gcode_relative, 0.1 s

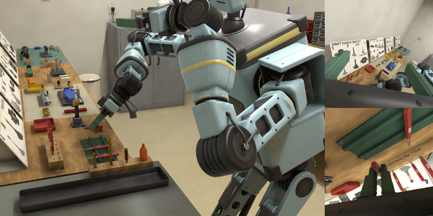R 494 -270 65, 71 1 -71, 20 96 21, 9. L 415 66 495, 50 -86 -7, -85 -51 15, 110. Base. Camera 710 1072 618, -32 -88 -34, -94 34 0

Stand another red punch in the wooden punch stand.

T1 G91 G1 X6.5 Y10.4 Z7.0 A7.6 B0.7 C-7.5 S0.0
